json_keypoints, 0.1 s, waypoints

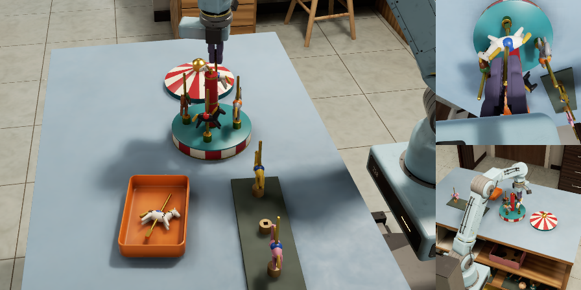R 568 -147 992, -3 -5 -100, -95 32 1, 4. Camera 749 939 1622, -13 -77 -62, -99 17 0
{"arm": {"points": [570.8, -141.2, 1112.2, 579.2, -151.3, 992.3, 556.0, -143.5, 992.5]}}

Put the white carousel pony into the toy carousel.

{"arm": {"points": [571.5, -139.6, 1110.2, 577.9, -149.0, 990.3, 559.0, -142.6, 990.5]}}
